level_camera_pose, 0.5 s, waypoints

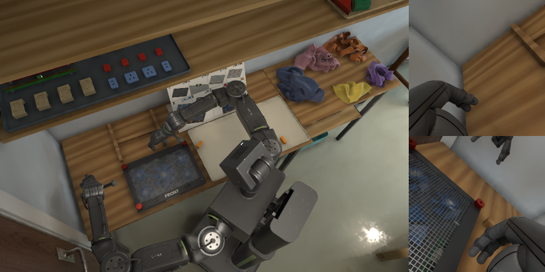R -165 1271 614, -1 100 1, -94 -1 -34, 33, tips 12 17 104, 20 62 105, 5 63 106, -8 34 55, -18 32 50. L -415 1238 401, 0 100 0, 64 0 -77, 81, tips 13 11 103, 20 -89 104, 5 -90 105, -9 -33 55, -18 -33 50. Base. Camera 1362, 4 88 47, 100 -4 0
R459818403499600501406499466033t500500500i500500500m500500500r500500500l500500500 L396809350500600500564500423081t500500500i500500500m500500500r500500500l500500500 B500500500

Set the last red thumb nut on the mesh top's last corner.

R504816429499600500433500426033m501500500 L396809350500600500564500423080t501500500i500500501l500500501
